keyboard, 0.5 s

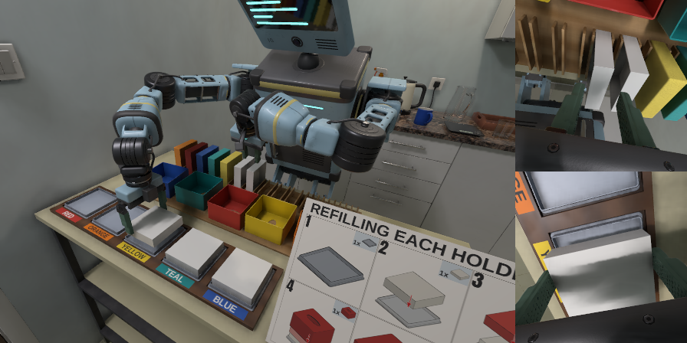R -291 472 546, 1 100 0, 47 0 88, 107. L -1 363 752, 10 92 37, -89 -9 46, 38. Base. Camera 1339, 3 49 87, 100 -5 0

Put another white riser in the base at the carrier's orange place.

R> x4 L> f18 w10 k2 l4
